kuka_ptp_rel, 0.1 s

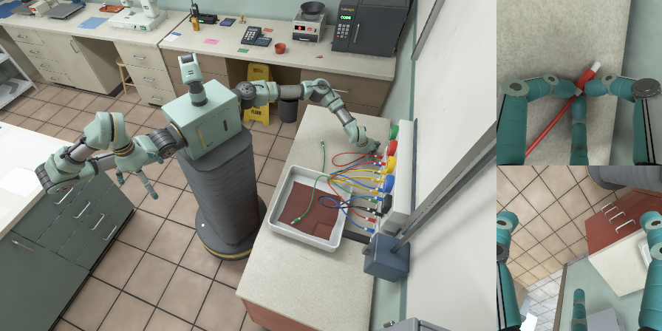R joints 164 69 -107 122 -110 163 115, 217 -345 441, 0 0 -100, 57 82 0, 142, tips 0 -82 147, 71 41 147, -71 41 147. L joints 70 67 -94 74 69 -73 -66, 512 663 8, 23 54 -81, 30 76 58, 13, tips 0 16 132, 12 -7 132, -11 -7 133. Torso joints 429. Base. Camera 852 -349 1132, -51 33 -79, 63 77 -8

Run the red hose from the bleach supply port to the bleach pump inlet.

L: PTP_REL {A1 -0.08, A2 0.03, A3 -0.01, A4 0.04, A5 -0.06, A6 0.07, A7 0.04}
L: GRIP(8.1)
L: SET_index({index_x -1.2, index_y 0.6, index_z 0.1})
